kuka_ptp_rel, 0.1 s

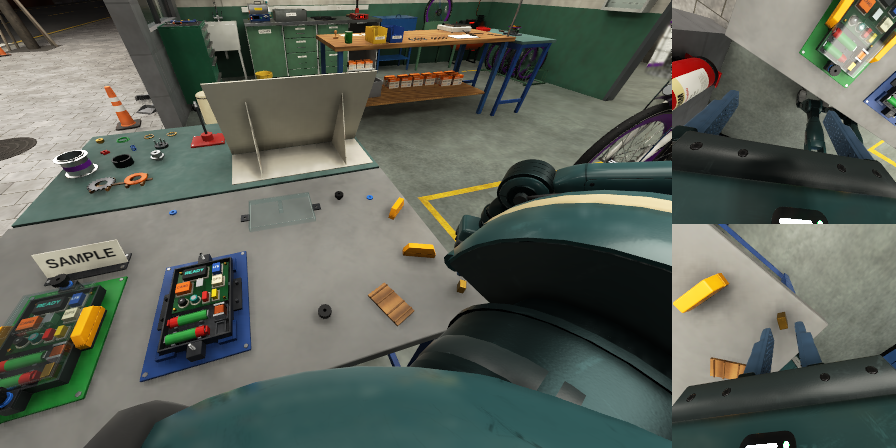R joints 65 126 -89 139 -95 67 73, 167 -443 63, 0 0 -100, -86 -52 0, 29. L joints -24 119 26 97 116 -85 19, 421 416 237, 0 0 -100, 0 -100 0, 110. Torso joints 398. Base. Head -37 44. Camera 95 -49 479, 58 -43 -69, -60 -80 0

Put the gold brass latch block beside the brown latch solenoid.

R: PTP_REL {A1 -0.16, A2 -0.17, A3 -0.55, A4 -0.17, A5 -0.47, A6 -0.51, A7 0.06}
